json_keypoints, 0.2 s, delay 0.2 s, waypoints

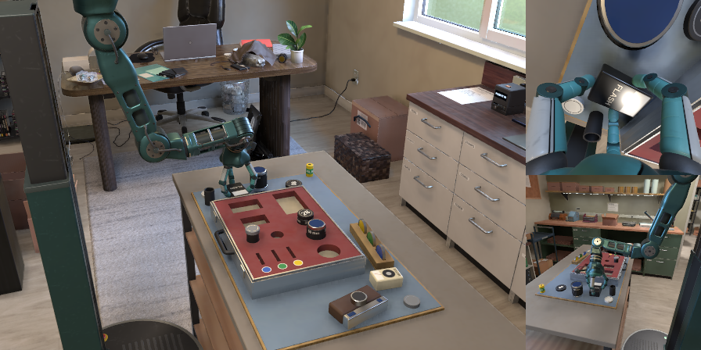R 428 81 45, 1 0 -100, 5 -100 0, 65, tips 0 -40 153, 35 20 153, -36 21 152. Base. Camera 15 -1437 885, 28 85 -45, 95 -32 -1
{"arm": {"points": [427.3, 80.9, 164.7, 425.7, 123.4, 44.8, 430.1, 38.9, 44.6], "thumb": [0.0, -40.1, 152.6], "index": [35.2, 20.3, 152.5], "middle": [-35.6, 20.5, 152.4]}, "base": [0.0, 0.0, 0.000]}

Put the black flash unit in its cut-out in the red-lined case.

{"arm": {"points": [428.1, 82.0, 171.2, 425.7, 115.0, 51.3, 429.7, 49.1, 51.2], "thumb": [0.0, -27.5, 149.1], "index": [19.2, 10.4, 147.6], "middle": [-19.6, 11.5, 147.4]}}
